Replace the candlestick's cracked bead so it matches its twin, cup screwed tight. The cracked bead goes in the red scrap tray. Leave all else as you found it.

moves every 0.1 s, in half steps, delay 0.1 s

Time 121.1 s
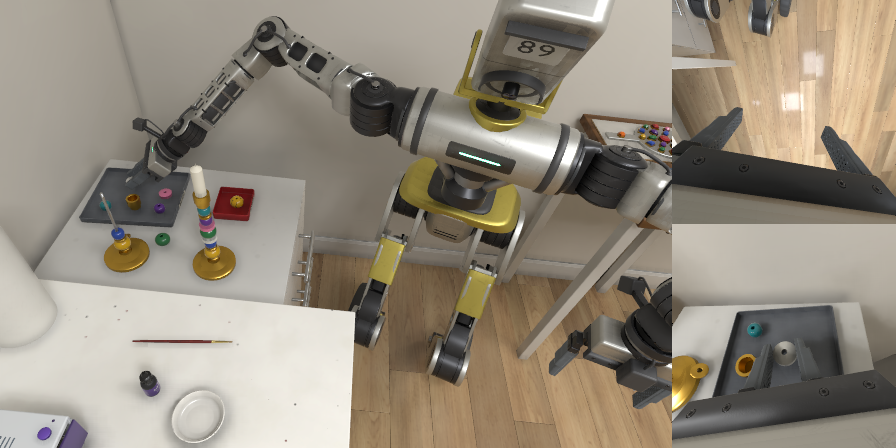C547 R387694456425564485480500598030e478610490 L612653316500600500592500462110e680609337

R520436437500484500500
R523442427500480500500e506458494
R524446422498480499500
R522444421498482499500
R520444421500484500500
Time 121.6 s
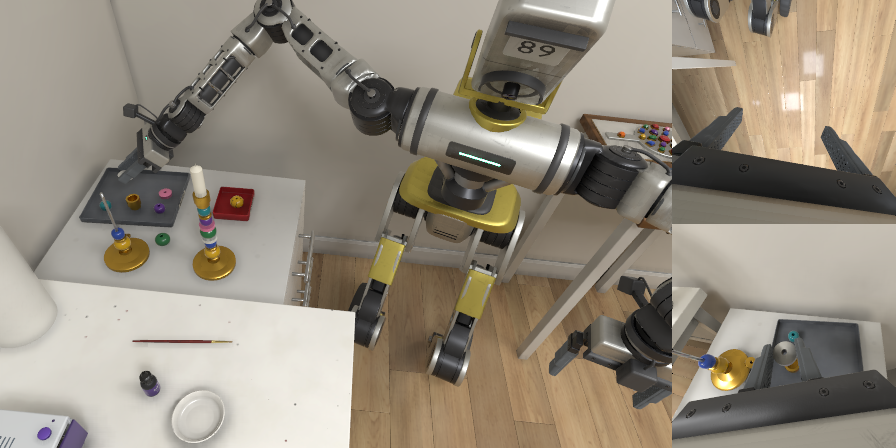C547 R392674440428564475467500594030e479597488 L612653316500600500592500462110e680609337

R516444421500486500500
R511442424500486500500
R509442423500488500500
R507442425500490500500e494464467
R505444428499492502500e496468467
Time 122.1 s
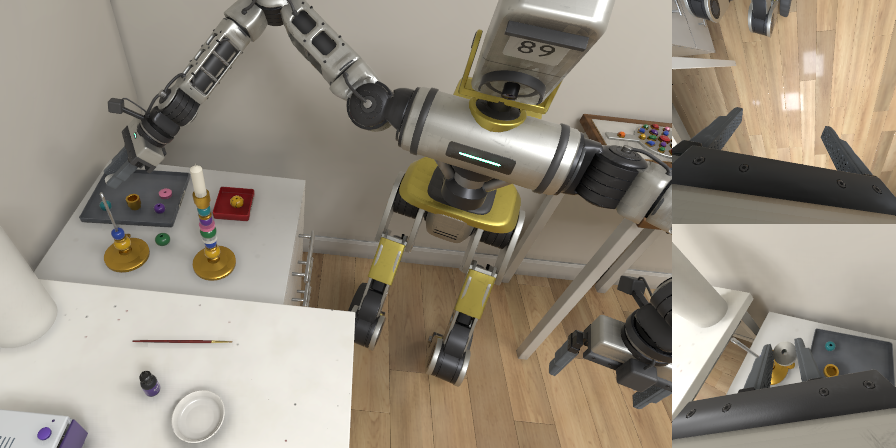C547 R396659419432565466455500589030e478584479 L612653316500600500592500462110e680609337

R504454440497492501500e497472470
R503470455498494499500e497482476
R499490475
R500506487
R499510496
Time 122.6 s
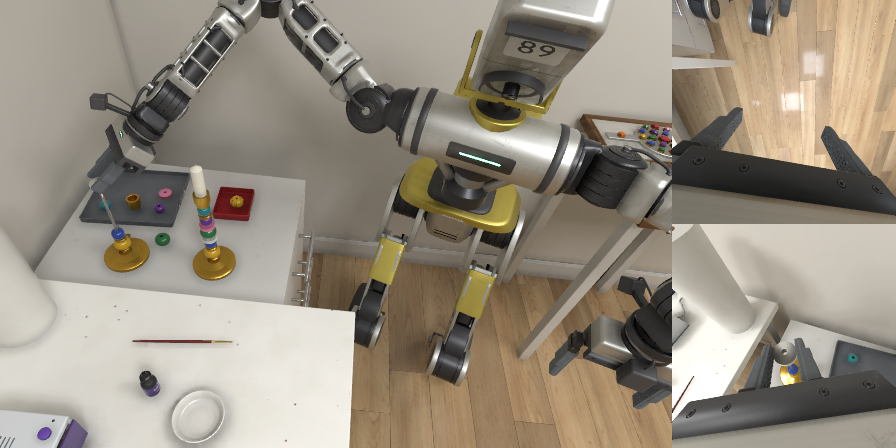C547 R398650405434564462450500587030e476578472 L612653316500600500592500462110e680609337

hold
hold
hold
R500504500
R500510500
R499516502
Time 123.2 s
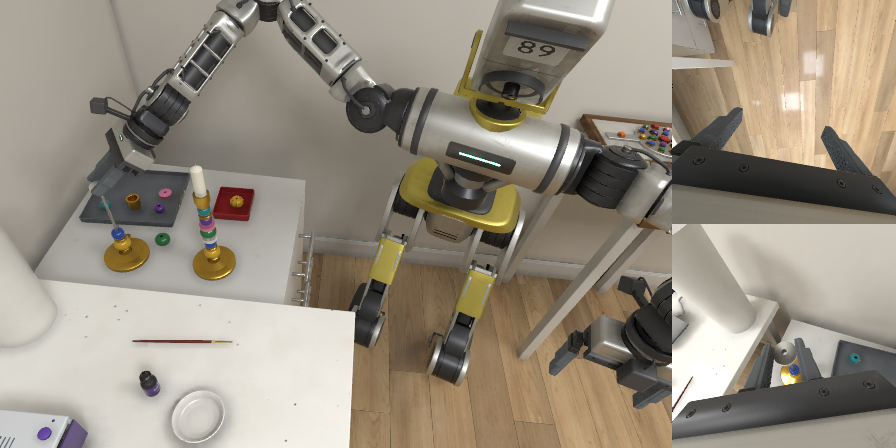C547 R397651404434564462450500587030e475580473 L612653316500600500592500462110e680609337

R497518501
R498512499
hold
R500506500
hold
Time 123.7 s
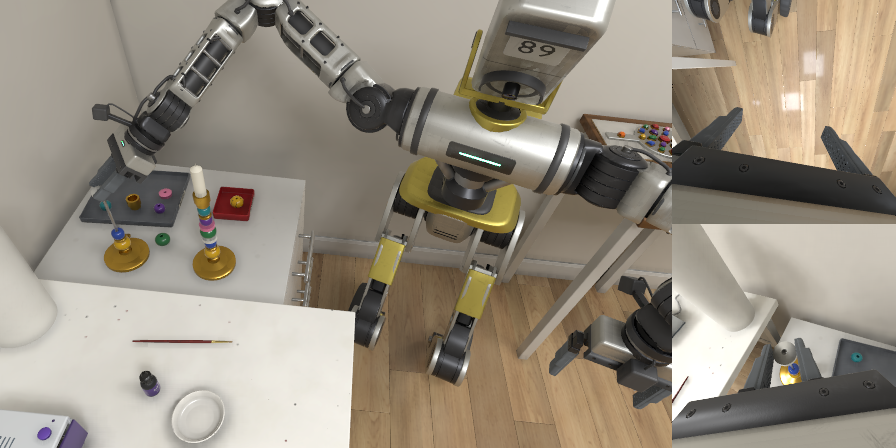C547 R397654404434564462450500587030e474583473 L612653316500600500592500462110e680609337

hold
R499512502
R499526502
R497548501
R497566501
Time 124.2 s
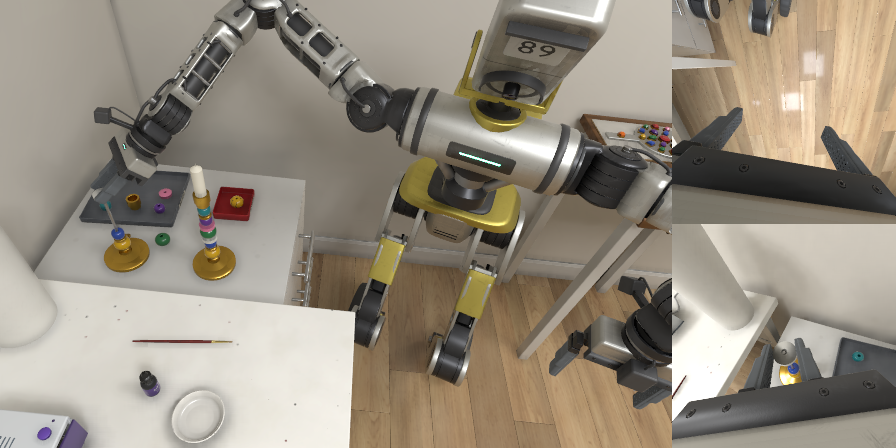C547 R397657404434564461450501587030e473585474 L612653316500600500592500462110e680609337

R499578502
R499578502
R500566500502500501500
R500550500
R500534500
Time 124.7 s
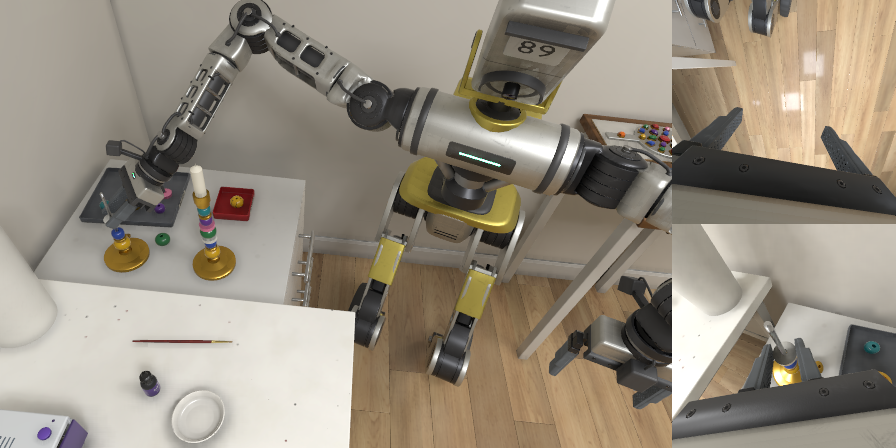C547 R397675404434564461450500586030e468599474 L612653316500600500592500462110e680609337

R500522500
R500512500
hold
hold
R500500500500500500516
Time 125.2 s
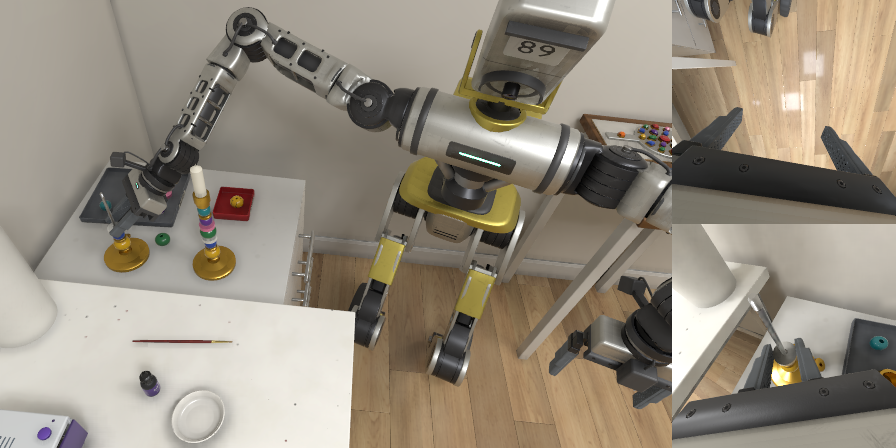C547 R397681404434564462450500587030e466602473 L612653316500600500592500462110e680609337

hold
hold
hold
R502498501
R508496507
R519494512
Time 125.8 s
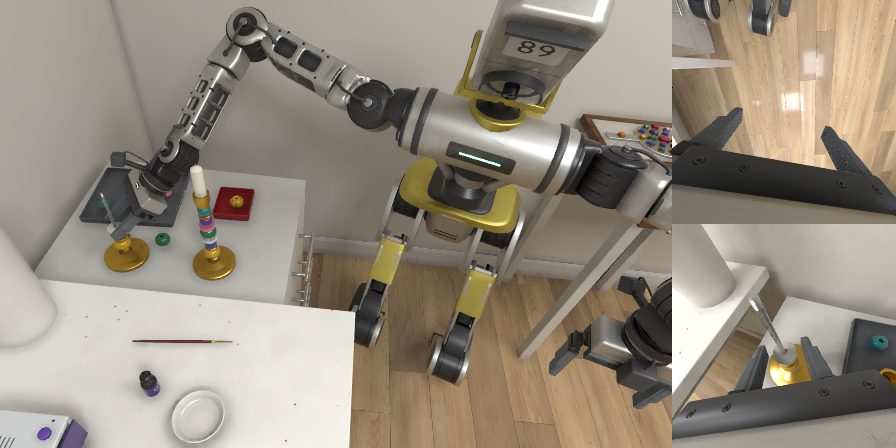C547 R397680404434564462450500587046e466602473 L612653316500600500592500462110e680609337

R535498521500498500500
R549506530500494500500
R556526536500488500500
R556546536500484500500e525520541
R546556529500486500500
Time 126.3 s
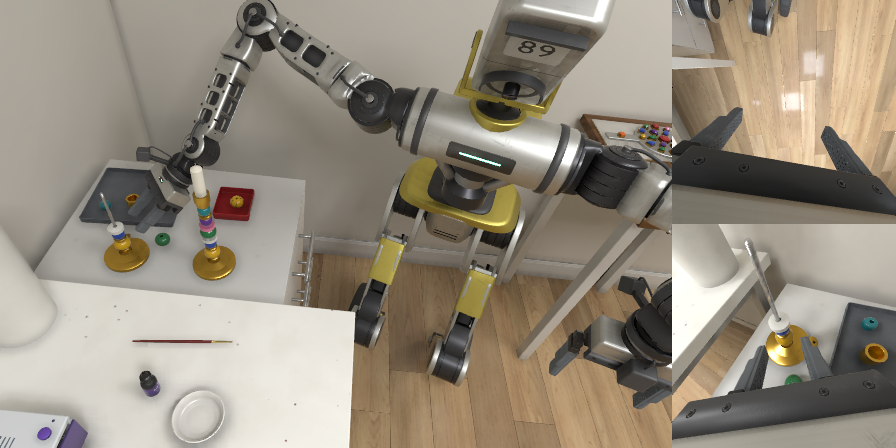C547 R409683412436564458445499583046e471599480 L612653316500600500592500462110e680609337

R532554518500490500500
R518544510501494498500
R507532504
hold
R502506501
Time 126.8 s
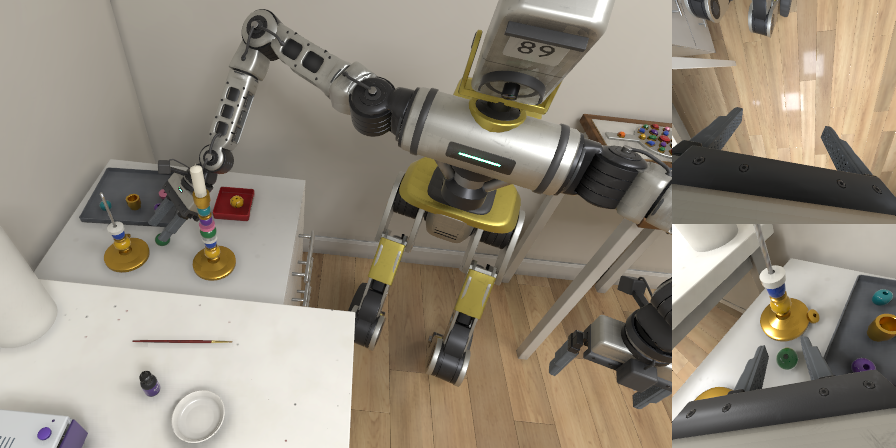C547 R415695415439564454439500580046e473606484 L612653316500600500592500462110e680609337

hold
hold
R500508500
R500518500
R498526499
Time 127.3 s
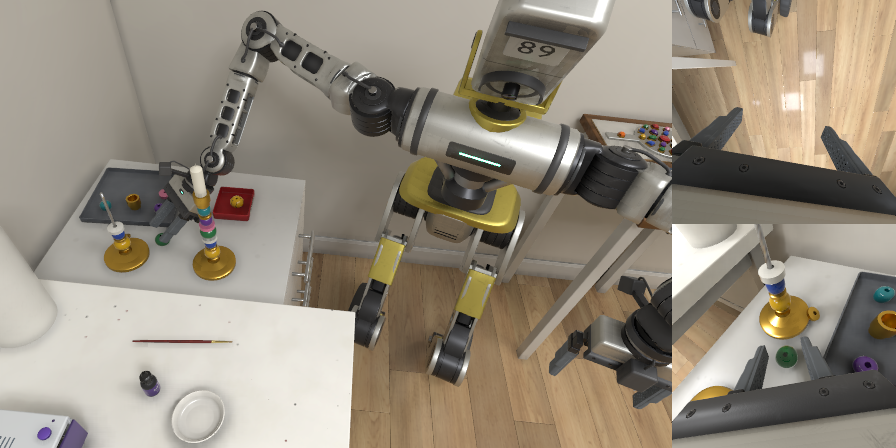C547 R415695415439564454440500580046e473607484 L612653316500600500592500462110e680609337

R498530499
R500526500
R500518500
R499508502
hold
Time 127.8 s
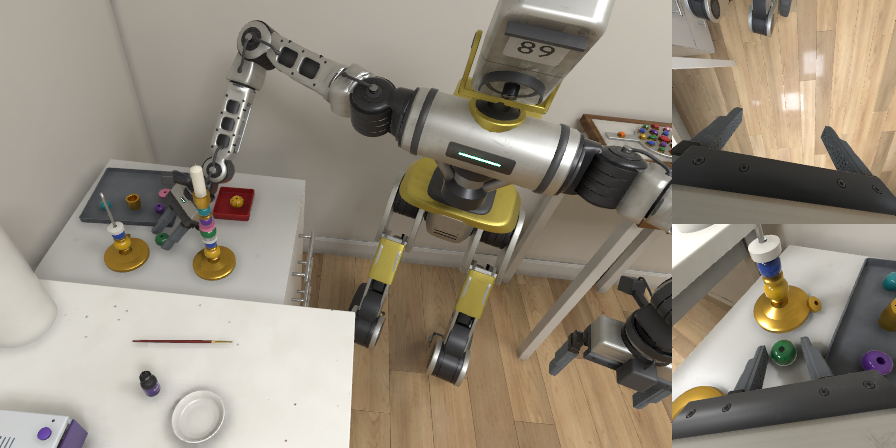C547 R415702415439564454440500580046e471611482 L612653316500600500592500462110e680609337

hold
R500500500500500500476
hold
hold
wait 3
R500488500
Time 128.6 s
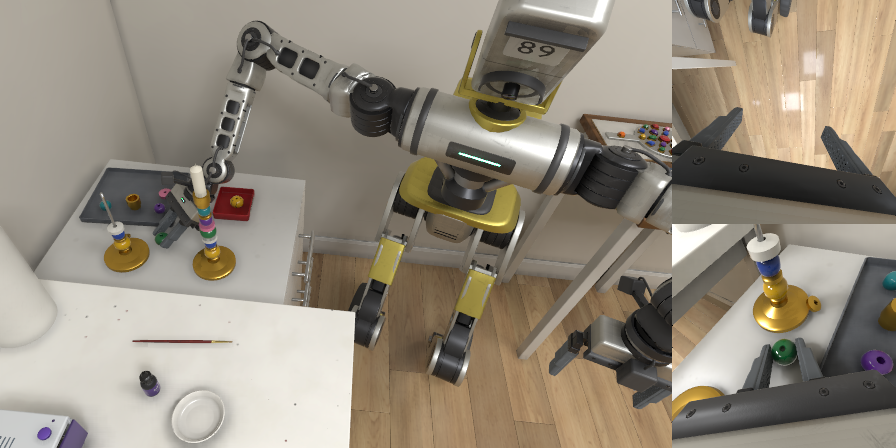C547 R415702416439564454440500580032e471611482 L612653316500600500592500462110e680609337

R500470500
R500444500
R498422499
R493408496500502500500
R484402491500504500500
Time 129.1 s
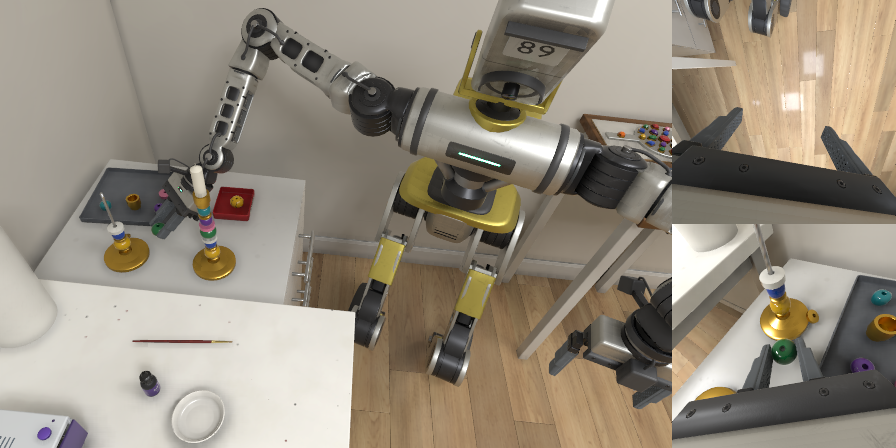C547 R415691415439565454440500580032e474604484 L612653316500600500592500462110e680609337

R479402487499506502500e516430488
R476402484497508501500e517428480
R472404483498508499500e514422467
R469406480500508500500e513418452
R458414474500508500500e509424438
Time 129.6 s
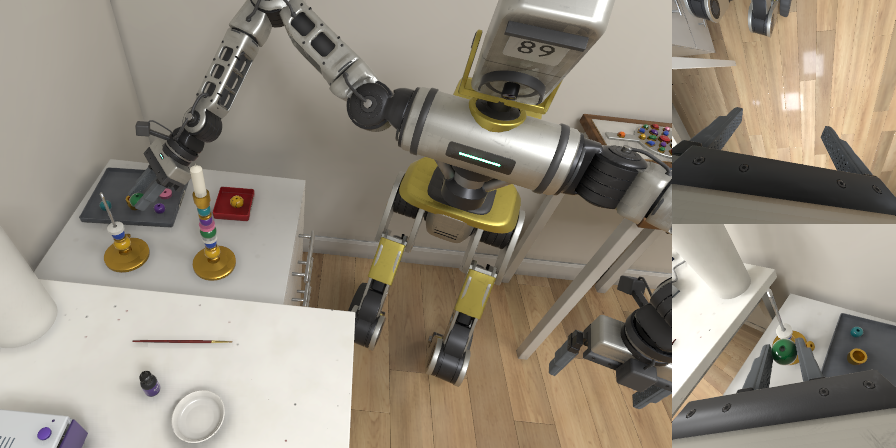C547 R409666412436564457444500583032e478584479 L612653316500600500592500462110e680609337

R451426468500508500500
R455448469
R466470475499504502500
R479494487
R489510495
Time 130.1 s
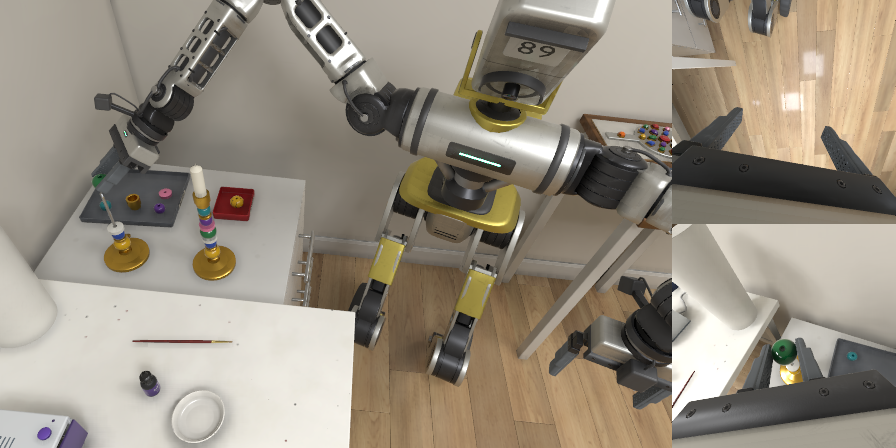C547 R400650406434565461449500586032e478569462 L612653316500600500592500462110e680609337

R496512499
R500506500
hold
hold
R500504500
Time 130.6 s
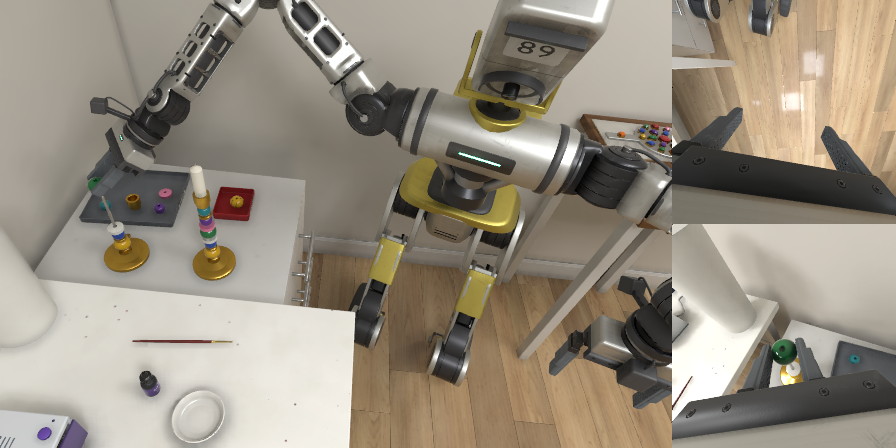C547 R397651404434564462450500586032e477571463 L612653316500600500592500462110e680609337

R500510500
R500516500
R500518500
R500512500
hold
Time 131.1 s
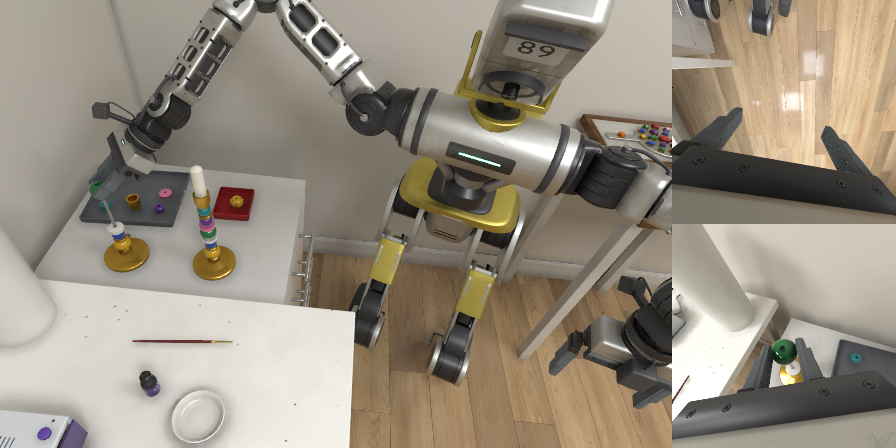C547 R397654404434564462450500586032e475574464 L612653316500600500592500462110e680609337

hold
R499510502
R499524502
R500544500
R500558500
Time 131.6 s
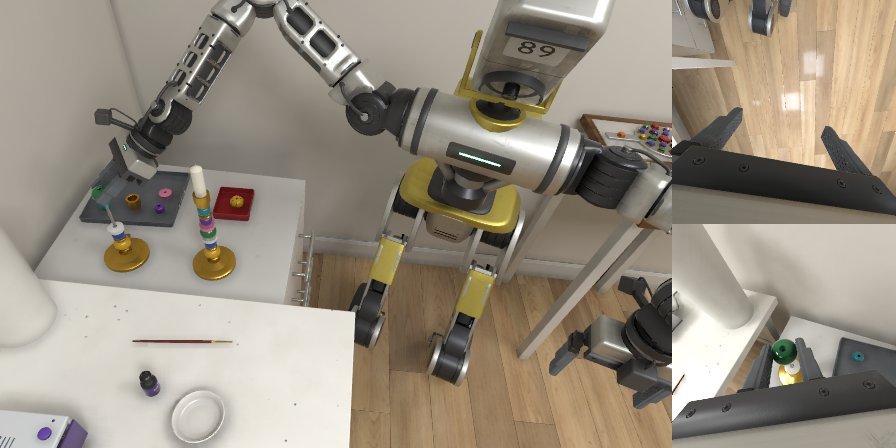C547 R398658404434564461450500586032e474576465 L612653316500600500592500462110e680609337

R499568502
R499570502
R500558500
R500542500
R500528500
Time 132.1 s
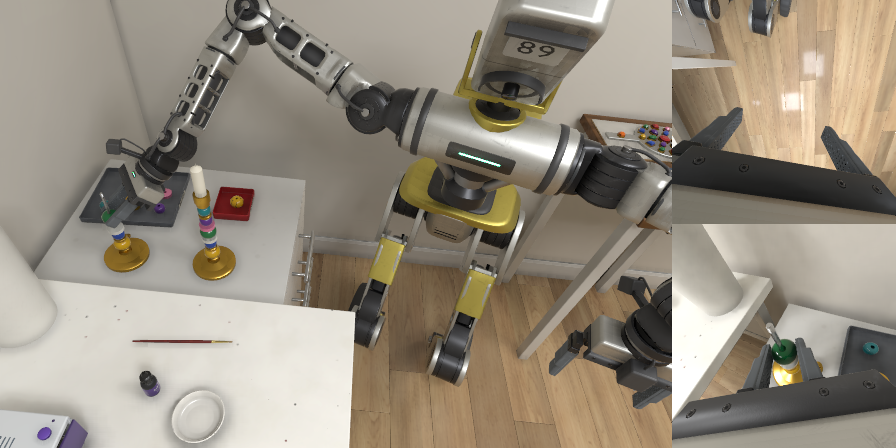C547 R398674404434564461450500586032e468591469 L612653316500600500592500462110e680609337

R500520500
hold
hold
hold
R500502500500500500514
hold
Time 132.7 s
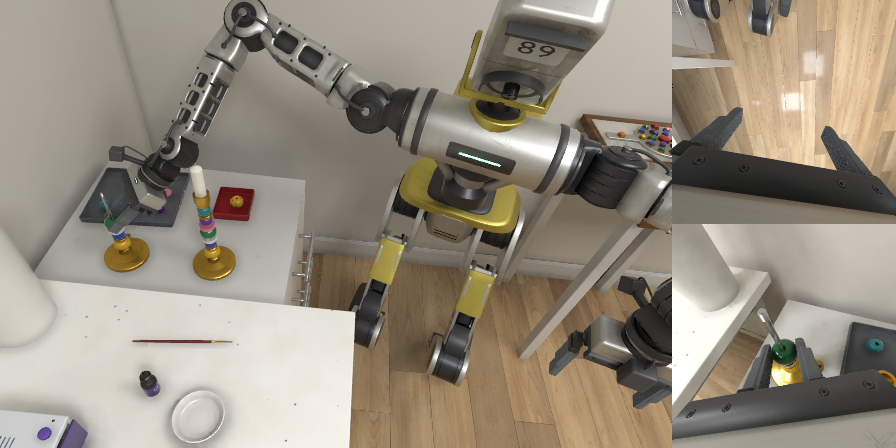C547 R398677404433564462450500586032e467595470 L612653316500600500592500462110e680609337

hold
hold
R502498501
R512494508
R524492518
R534496533500506500500
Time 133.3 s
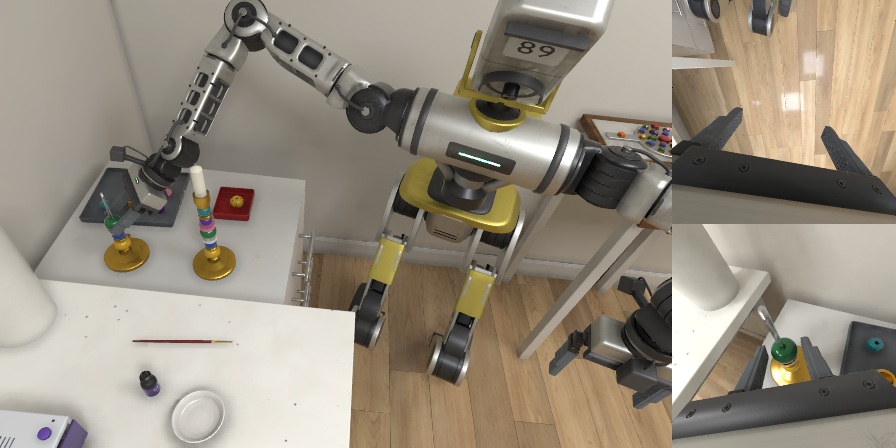C547 R398677405433564462450500586046e467594470 L612653316500600500592500462110e680609337

R536508551501512498500
R532524573501518498500
R522538591500524500500
R512542602500524500500
R507538607500522500500e521510534
